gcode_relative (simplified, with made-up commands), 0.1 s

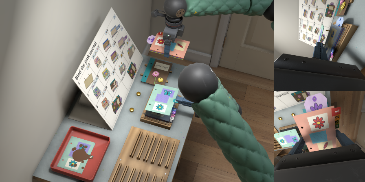R 755 -285 185, 0 0 -100, 17 -99 0, 101. L 627 -120 82, 98 17 -7, -7 -1 -100, 0. Base. Camera 276 971 1524, 28 -56 -78, -88 -48 3

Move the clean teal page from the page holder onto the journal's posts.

T1 G91 G1 X0.4 Y0.3 Z-0.2 A0.0 B0.0 C0.0 S90.9
T2 G91 G1 X0.5 Y-1.7 Z-6.6 A0.1 B-0.5 C0.0 S0.2
